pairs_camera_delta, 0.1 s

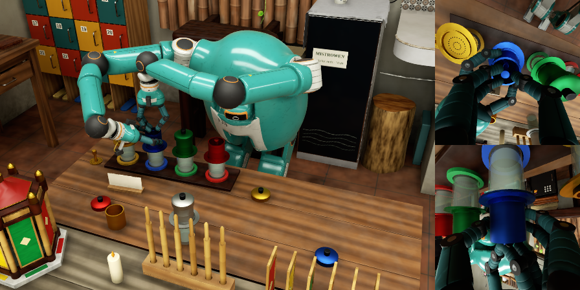R -223 -24 1591, 64 13 76, -67 -39 63, 47, tips 0 -33 145, 12 33 146, -12 31 146. L -218 -61 1569, 1 84 54, 100 4 -7, 11, tips 0 14 144, 12 -14 145, -12 -14 145. Base. Camera 1723, -2 -84 -54

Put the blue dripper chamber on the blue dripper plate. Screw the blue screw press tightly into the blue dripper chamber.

R: position x=+0 y=+1 z=+1 rotation rx=+0.0 ry=+0.0 rz=-0.1 grip=-15 thumb thumb_x=+0 thumb_y=+29 thumb_z=-10 index index_x=+0 index_y=-26 index_z=-7 middle middle_x=+0 middle_y=-25 middle_z=-8 | L: position x=+0 y=-1 z=+1 rotation rx=-0.3 ry=-22.2 rz=-14.5 grip=+1 thumb thumb_x=+0 thumb_y=+0 thumb_z=+0 index index_x=+0 index_y=+0 index_z=+0 middle middle_x=+0 middle_y=+0 middle_z=+0
